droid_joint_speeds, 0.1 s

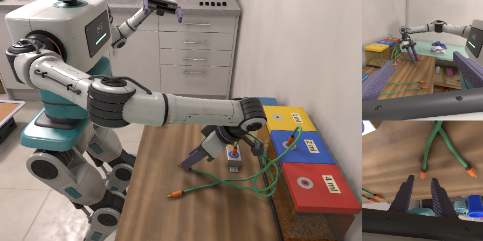R joints 92 37 -106 57 -56 103 -134, 461 -268 46, -52 25 -82, -44 -90 0, 36. L joints -8 51 46 115 -37 89 -33, 312 279 306, 19 -98 -7, -95 -20 24, 128. Torso joints 312. Base. Camera 482 -857 603, -7 81 -58, 100 9 1

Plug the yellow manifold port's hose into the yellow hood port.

[-0.15, 0.04, -0.01, 0.09, -0.06, -0.17, -0.01, 0.79, 0.00, 0.00, -0.01, 0.00, 0.00, 0.00, 0.00, 0.00, 0.000, 0.000, 0.000, 0.00]
